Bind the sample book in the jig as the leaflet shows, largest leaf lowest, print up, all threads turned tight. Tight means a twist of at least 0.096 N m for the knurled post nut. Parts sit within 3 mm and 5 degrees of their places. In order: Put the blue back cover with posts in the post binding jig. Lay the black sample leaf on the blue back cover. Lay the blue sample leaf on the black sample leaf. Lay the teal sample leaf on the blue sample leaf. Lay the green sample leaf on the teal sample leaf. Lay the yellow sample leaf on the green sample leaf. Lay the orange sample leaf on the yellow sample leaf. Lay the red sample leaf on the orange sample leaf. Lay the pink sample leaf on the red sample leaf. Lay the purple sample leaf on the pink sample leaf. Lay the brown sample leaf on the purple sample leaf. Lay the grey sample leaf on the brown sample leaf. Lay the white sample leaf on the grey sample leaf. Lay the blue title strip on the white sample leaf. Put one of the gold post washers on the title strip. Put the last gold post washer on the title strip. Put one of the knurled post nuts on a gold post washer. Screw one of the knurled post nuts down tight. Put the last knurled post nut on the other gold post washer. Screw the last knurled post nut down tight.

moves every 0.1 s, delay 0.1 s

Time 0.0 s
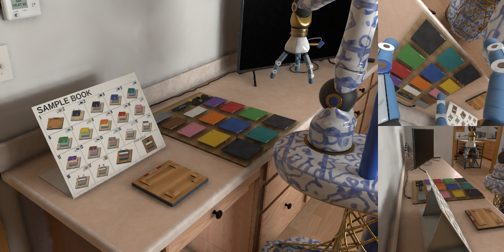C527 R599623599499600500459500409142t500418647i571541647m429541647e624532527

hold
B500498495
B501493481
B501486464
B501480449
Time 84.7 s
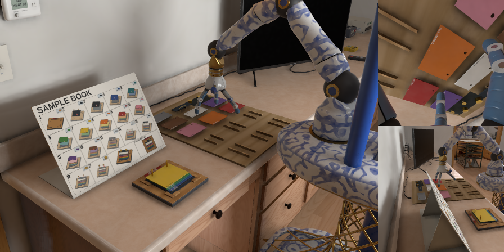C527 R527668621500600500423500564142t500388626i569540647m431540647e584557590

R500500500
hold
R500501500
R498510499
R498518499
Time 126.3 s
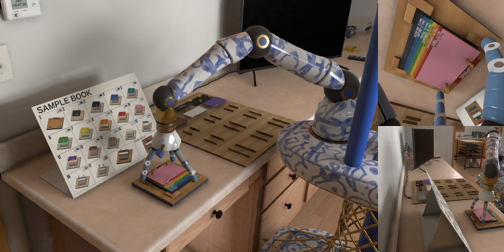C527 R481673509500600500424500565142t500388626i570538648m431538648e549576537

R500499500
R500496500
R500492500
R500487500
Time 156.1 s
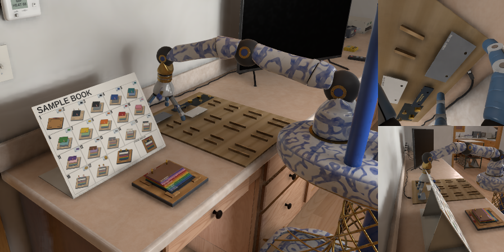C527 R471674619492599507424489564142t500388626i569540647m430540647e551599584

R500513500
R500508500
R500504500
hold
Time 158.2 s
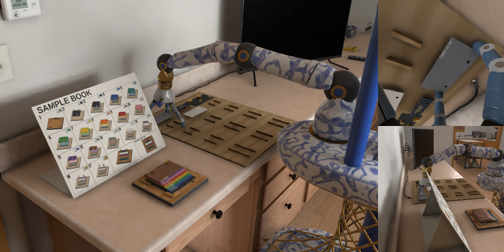C527 R471679619491599507424489564142t500388626i559531649m437532649e551601584

R500481499
R500476500
R501476500
R500479500
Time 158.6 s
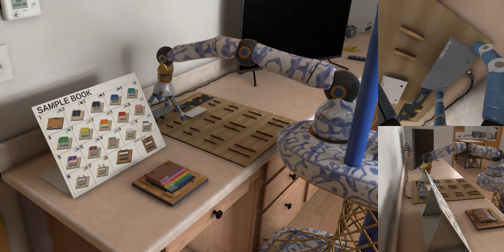C527 R471670619491599507424489564142t500388626i558530650m436532649e551598583

R500488500
hold
hold
hold
R508499489
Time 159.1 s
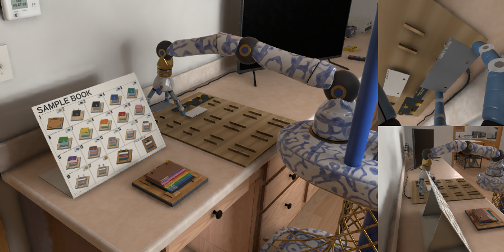C527 R471666619492599507424489564142t500388626i558530650m436532649e551596583

R517499478e517455502
R525496468
R530497461
R533497457
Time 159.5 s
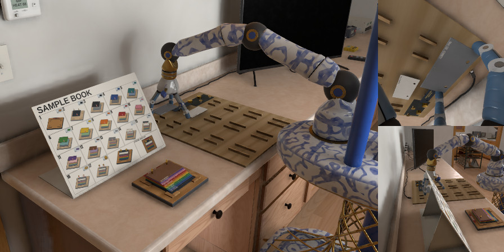C527 R479666608491599508424488564142t500388626i558530650m436532648e560575581

R534497456
R532497455
R530498453
R524498451
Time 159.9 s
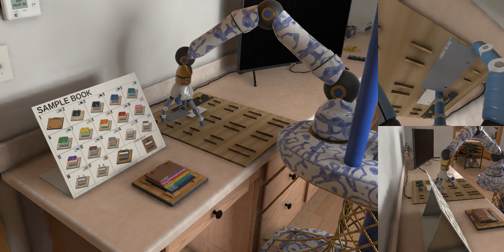C527 R491665591491599508424488564142t500388626i558530650m436532648e566562575

R517498449
R509499447
R501499446
R493499446
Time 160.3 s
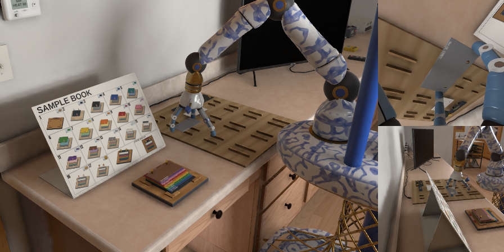C527 R499664569491599508424488564142t500388626i558530650m436532648e570554564

R487500447
R484500448
R482500448e485512480
R482500449
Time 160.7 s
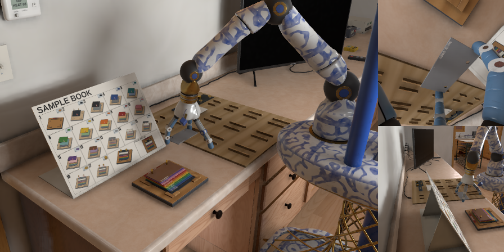C527 R493664543492599508424489564142t500388626i558530650m436532648e563557551

R481500449
R482501448
R483503450
R485505460
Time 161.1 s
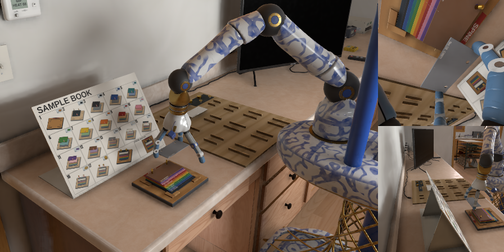C527 R486664523493599508424489564142t500388626i558530650m436532648e558563542

R489507469
R493507481
R497507491
R499506497
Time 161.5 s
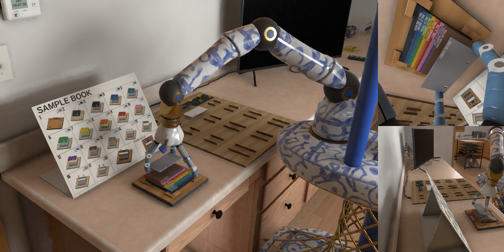C527 R481668509492599508424489564142t500388626i558530650m436532648e553571534

R500505499
R500504500
R500504501
R500503500
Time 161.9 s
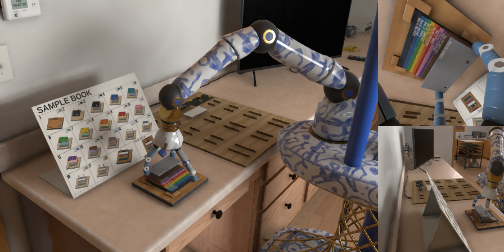C527 R481670509492599507424489564142t500388626i558530650m436532648e552572534

R500502500
R500501500
hold
R501500500
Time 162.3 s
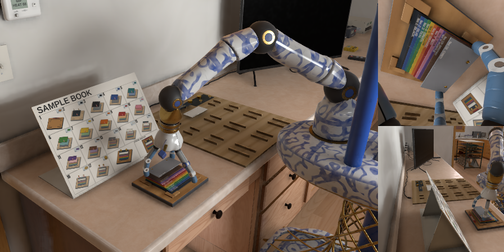C527 R480671509492599507424489564142t500388626i558530650m436532648e552572533

hold
R500500500
R500502500
R500504500
R500504500
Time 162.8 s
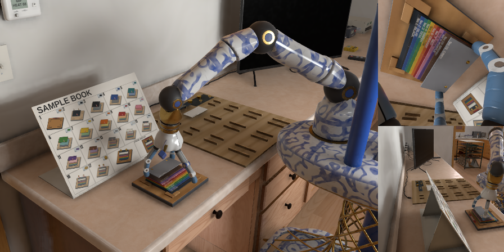C527 R481671509492599507424489564142t500388626i558530650m436532648e552573533

R500502500
R501501500
R501501500
R500501501500501500500
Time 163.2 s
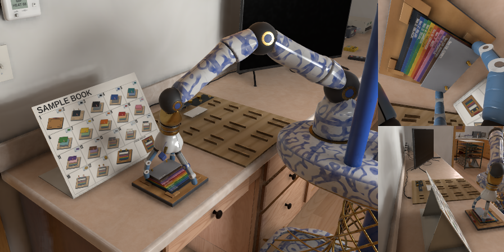C527 R481673509492599507424489564142t500388626i558530650m436532648e552573533

hold
R500500500
hold
Ri504503500m498501501
